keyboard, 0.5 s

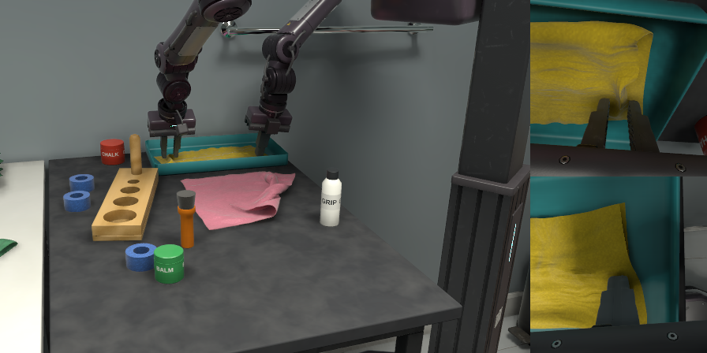R -3 466 1462, -22 95 20, 93 14 35, 0. L -233 457 1404, -13 91 38, -95 0 -32, 19. Base. Camera 487, 1 35 94, 100 -2 0

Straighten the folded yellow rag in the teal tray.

R> d1 r17 s3 L> a1 r11 s3 z13
